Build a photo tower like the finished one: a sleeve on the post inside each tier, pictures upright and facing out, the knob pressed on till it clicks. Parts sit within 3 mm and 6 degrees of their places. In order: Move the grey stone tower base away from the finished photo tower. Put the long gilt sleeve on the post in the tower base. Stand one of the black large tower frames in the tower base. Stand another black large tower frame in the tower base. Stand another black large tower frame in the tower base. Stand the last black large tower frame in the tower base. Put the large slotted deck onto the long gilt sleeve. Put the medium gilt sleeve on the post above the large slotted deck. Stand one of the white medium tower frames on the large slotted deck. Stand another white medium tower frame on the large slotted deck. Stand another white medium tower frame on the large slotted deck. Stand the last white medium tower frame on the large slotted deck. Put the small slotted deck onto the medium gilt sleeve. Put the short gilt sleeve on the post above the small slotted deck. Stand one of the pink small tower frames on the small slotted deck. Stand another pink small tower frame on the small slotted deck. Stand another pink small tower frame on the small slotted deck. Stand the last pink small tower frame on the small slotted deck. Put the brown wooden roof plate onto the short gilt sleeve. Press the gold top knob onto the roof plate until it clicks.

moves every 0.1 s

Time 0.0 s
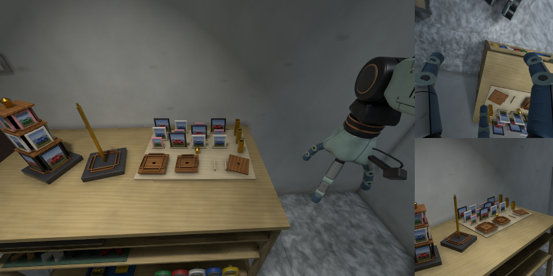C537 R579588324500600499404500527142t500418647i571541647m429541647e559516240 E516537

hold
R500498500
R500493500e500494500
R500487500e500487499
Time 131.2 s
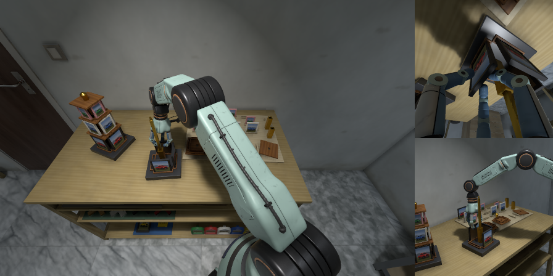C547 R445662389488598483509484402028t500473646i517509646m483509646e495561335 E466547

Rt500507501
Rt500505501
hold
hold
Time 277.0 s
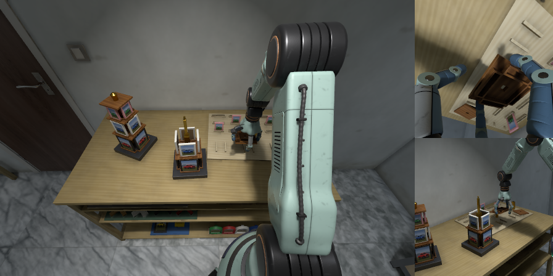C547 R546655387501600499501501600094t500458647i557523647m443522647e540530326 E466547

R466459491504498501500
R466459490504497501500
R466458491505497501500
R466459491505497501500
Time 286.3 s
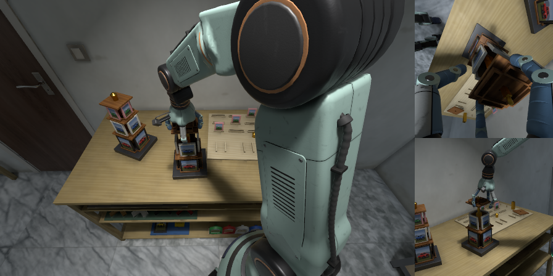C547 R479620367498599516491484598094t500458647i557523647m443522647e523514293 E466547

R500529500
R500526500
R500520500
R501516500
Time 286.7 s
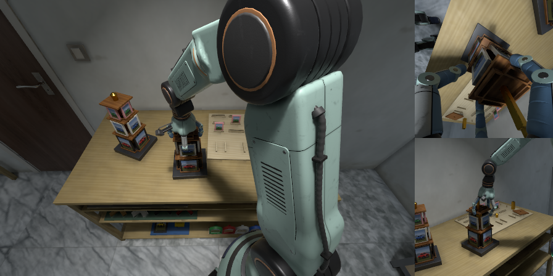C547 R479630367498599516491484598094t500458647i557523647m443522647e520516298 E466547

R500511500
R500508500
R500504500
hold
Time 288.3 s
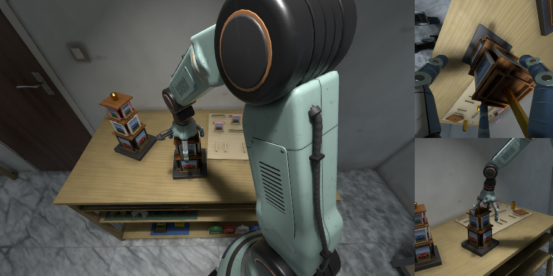C547 R480633365498599516491484598133t500426646i564537647m435537647e519517299 E466547

R500487500
R503476499
R509467497
R524468494
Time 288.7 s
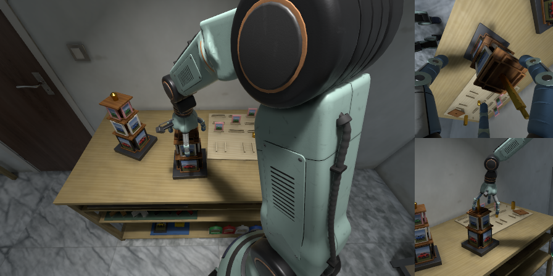C547 R483622364498599516491484598133t500426646i564537646m435537647e523514293 E466547

R543475491
R557488491t500512500i489494500m509494499
R565499495500501499500
R565508503500504498500t500511500i490494500m509495499
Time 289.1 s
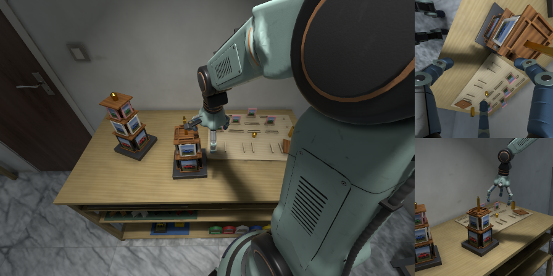C547 R508618362498599516492484598112t500436646i555532647m444532646e533509283 E466547

R564514511499508498500t500506500i490494500m510494500
R563518519498513497500t500504500i489494500m511494500
R559520526498517497500t500504500i489494500m511494500
R555522532499522496500t500506500i490494500m511494500
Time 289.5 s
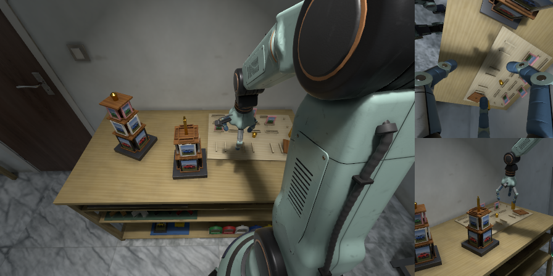C547 R534625371504599514512486598091t500441646i544525646m455526646e536511290 E466547

R553523537499528494500t500508500i490494500m511494500
R548522539500532493500t500509500i490494500m511494500
R544521538502534493500t500509500i490494500m510494500
R541520537503535493500t500510500i490494500m510494500
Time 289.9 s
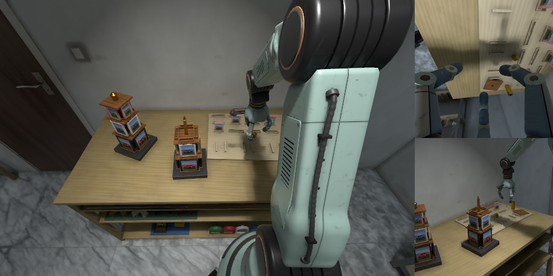C547 R555634386518598508555483582067t500452647i532519647m467519646e539519309 E466547

R540519536504536492500t500512500i490494500m510494500
R540519536506535491500t500512500i496497500m504498500
R542520537507535490500t500512500i496498500m504498500
R544521538508532491500t500509500i499500500m501500500
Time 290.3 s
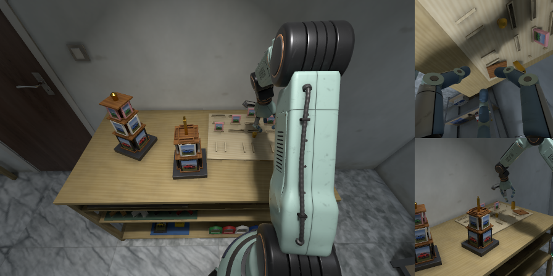C547 R571641400531595503583471548048t500465647i526515647m473515646e543531327 E466547

R548522538509529491500t500503499i492495498m508495498
R552521536508525492500t500504500i499499500m502499500
R554521534507520493500t500505499i493496498m506496498
R556522533506515494500t500513496i487493494m512493495
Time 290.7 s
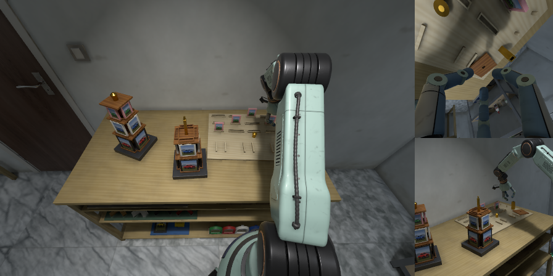C547 R596651417543590499590458508035t500472646i521512645m479512645e552549342 E466547

R557522531505511495500t500502500i498499500m502499500
R552520526504507497500t500498501i506503502m495503502
R545520521
R533519515
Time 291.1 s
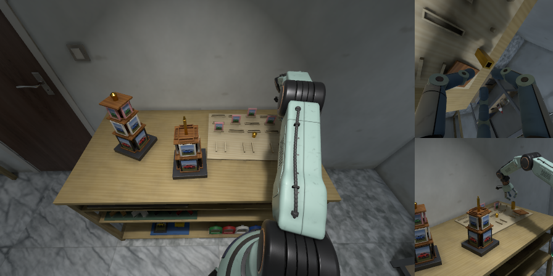C547 R615658427545589498589455498035t500473646i521512646m478513646e564570350 E466547

R520520509
R510516505
R504509502
R501503501
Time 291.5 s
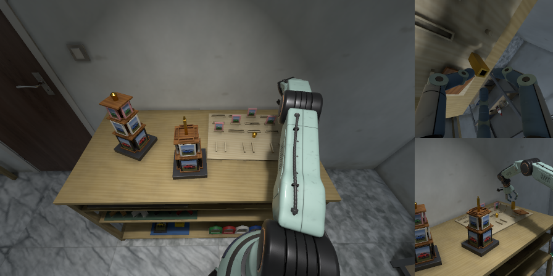C547 R621664429545589498589455498039t500473646i524513646m476514646e567579352 E466547

hold
hold
hold
R500505498
R501511496
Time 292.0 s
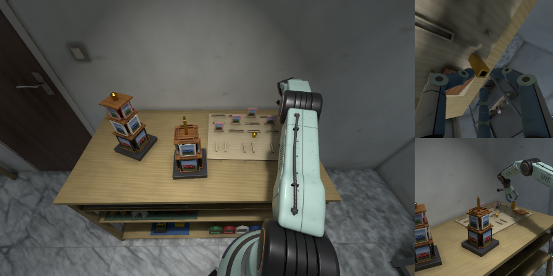C547 R621665429545589499589454498039t500473646i524513646m476514646e567579352 E466547

R501517496
R501520499
R500519500
R500514500
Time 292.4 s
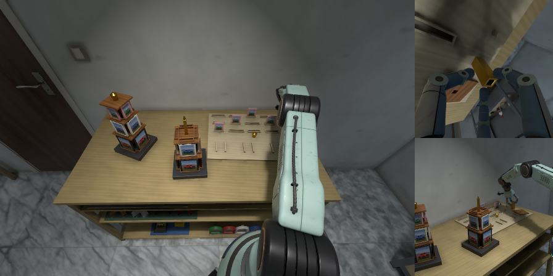C547 R622673428545589498589454498039t500473646i524513646m476514646e568583353 E466547

R500507500
hold
hold
Rt500504500i496498500m504498500
hold
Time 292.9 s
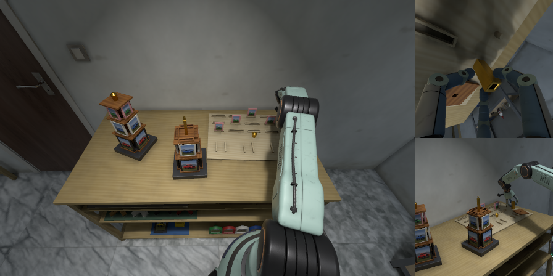C547 R622675428546589499589454498038t500473646i523513646m476514646e568584353 E466547

Rt500504500i496498500m504498500
Rt500504500i496498500m504498500
Rt500504500i496498500m504498500
Rt500504500i496498500m504498500
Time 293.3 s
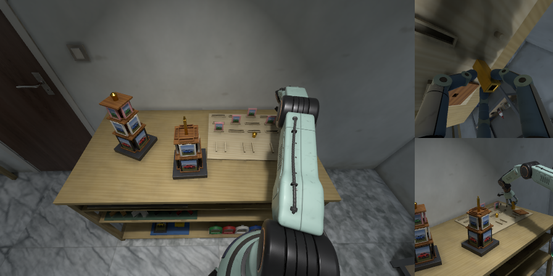C547 R622675428545589499589454498029t500478646i519511647m481511646e568584353 E466547

Rt500504500i500500499m499500500
Rt500504501i500500499m499500500
Rt500504501
Rt500504500
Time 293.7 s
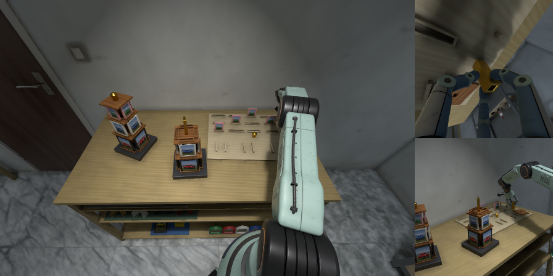C547 R622675428545589499589454498025t500483647i519511646m480511647e568584353 E466547

Rt500506500
Rt500506500
Rt500505500
Rt500506500
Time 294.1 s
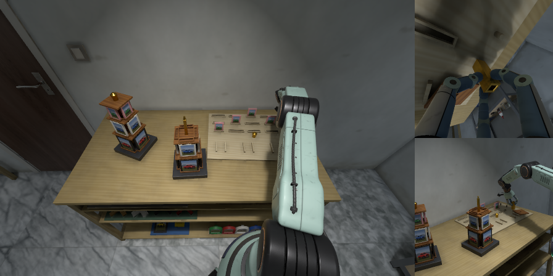C547 R622675428545589499589454498021t500490647i519511646m480511647e568584353 E466547

Rt500506500
Rt500503498i496498499m505497498
Rt500507495i488494495m513493494
Rt500508493i485492492m516491492
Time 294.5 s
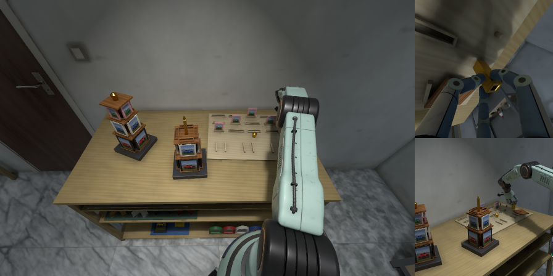C547 R622675428545589499589455498015t500495646i518510646m482509646e568584353 E466547

Rt500508495i486493493m514493493
Rt500506496i486493493m514495493
Ri486494493
Ri485493493m515495493
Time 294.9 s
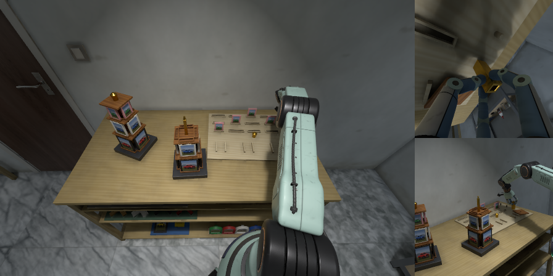C547 R622675428545589499589455498013t500496644i518508645m483508645e568584353 E466547

Rt500507497
Ri484493492m516495492
Rt500507496
R500498500i483493491m517494492
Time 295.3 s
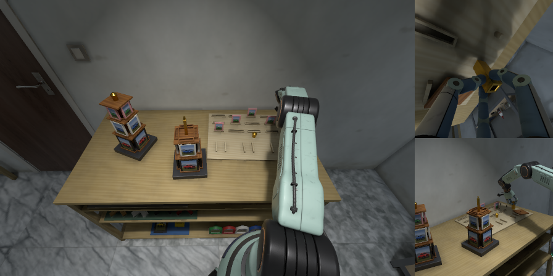C547 R622675428545589499589455498012t500496645i518508645m483509645e568584353 E466547

R500495500
R500490500t500507496i482493491
R500486500i482493490m518494491
R500485500
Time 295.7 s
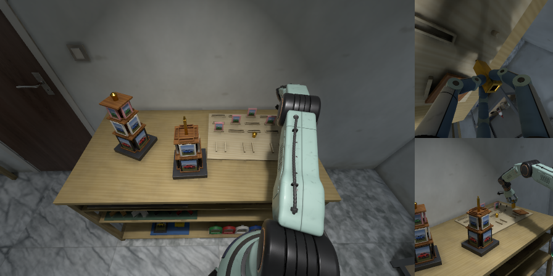C547 R622671428545589499589455498012t500496644i517508645m483509645e568581353 E466547

R500486499t500508496i481492490m519493491
R500491499m519493490
R500495500t500508495i480492489m520493489
hold
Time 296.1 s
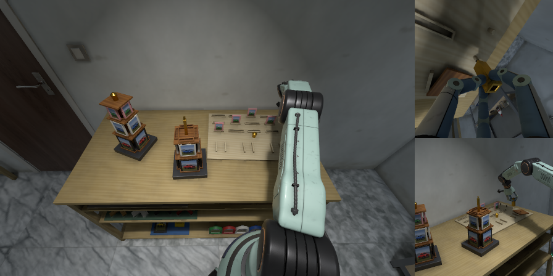C547 R622667428545589499589455498012t500496644i517508645m483509645e567578352 E466547

hold
hold
R498493499
R494485498
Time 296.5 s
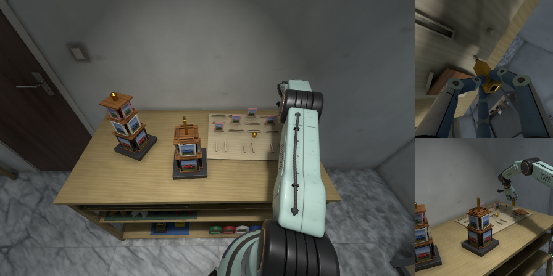C547 R622666428545589499589455498012t500496644i517508645m483509645e567577352 E466547

R482479494500498500500
R469477489499497501500
R456473485499495502500t501507496i479493488m521494489
R450473482498493502500
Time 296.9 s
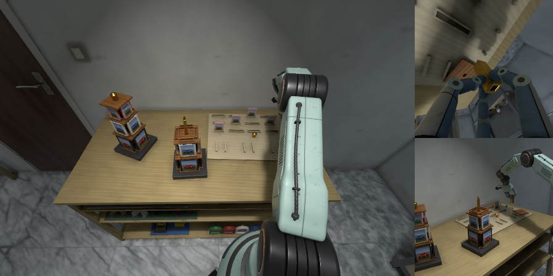C547 R609655424545590500590455503012t500496644i517508645m483509645e560561348 E466547

R446473480498490503500
R445474479497487504500
R445474479497484505500
R444474480497480505500
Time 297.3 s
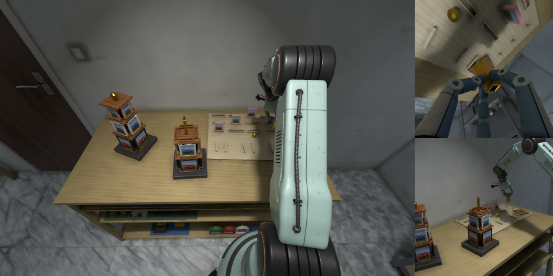C547 R585644415540592506589460521012t500496644i517508645m483509645e548542337 E466547

R445474479497476505500t501506497i478493488
R446475479498474506500
R446475479498472505500
R446475479499469504500t501506497
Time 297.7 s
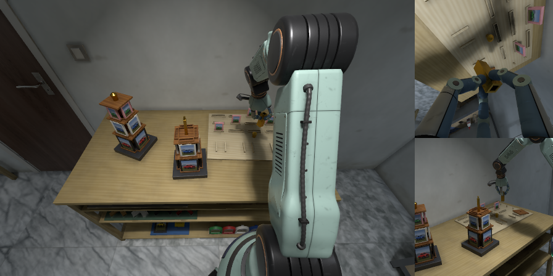C547 R561632406529594517576467555012t500496644i517508645m483509645e539527321 E466547

R445474479501468503500t501506497
R446473479502468502500t501506497
R445471479502469501500t501506497
R446471479503471500500t501506497
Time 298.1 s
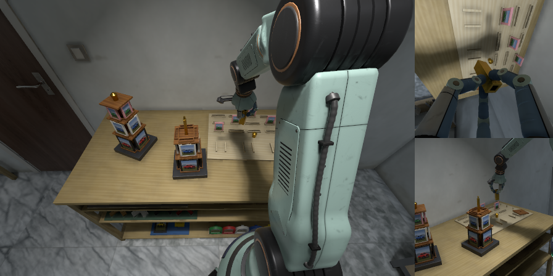C547 R537621396515594530544466583012t500496644i517508645m483509645e534516304 E466547

R446470480504474499500t501506497
R447469481504477499500t501506497i477493487
R447468482503481499500t501506497
R447468482503485499500t501505497m522494489
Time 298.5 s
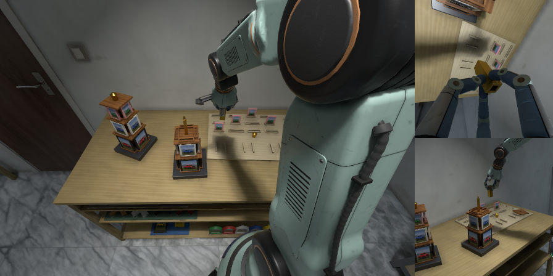C547 R517609389506592539515461591012t500496645i517508645m483509645e532511288 E466547

R446468482503488499500t501505497
R448470482502490500500t501505497
R453474484501493500500t501505497
R461481487501495500500t501505497m522494488
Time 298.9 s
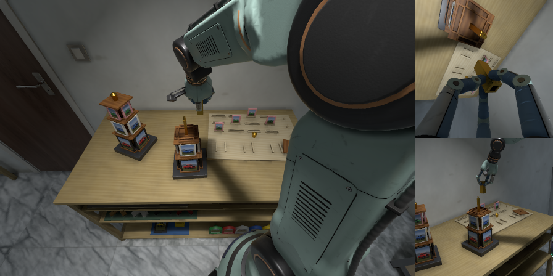C547 R492594380501590543498457590012t500496644i517508645m483509645e532509281 E466547

R469491490t501505497
R477499493t501505497
R486502496t501505498
R494501498t501505498
